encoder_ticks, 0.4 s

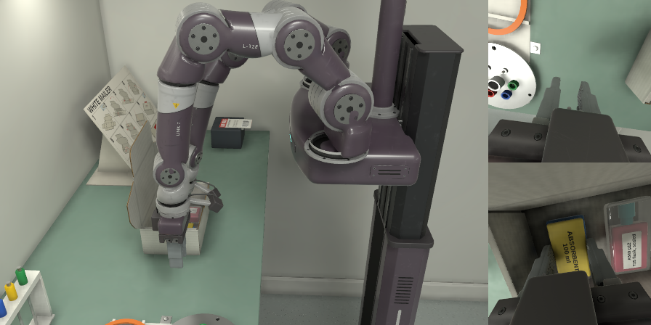R joints -36 59 30 70 -36 12 70, 450 61 892, 21 0 -98, 1 -100 0, 49. L joints 13 38 33 99 -2 8 -11, 396 269 962, 2 1 -100, 0 -100 -1, 28. Torso joints 881. Base. Camera 178 1079 1650, 7 -87 -48, -100 -7 -2
1637,2722,2391,2849,1643,2189,2845,49,2197,2483,2423,3177,2023,2144,1925,28,881,0,0,2048

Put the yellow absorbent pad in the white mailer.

1637,2728,2388,2845,1646,2190,2842,74,2197,2483,2423,3177,2022,2144,1926,28,881,0,0,2048
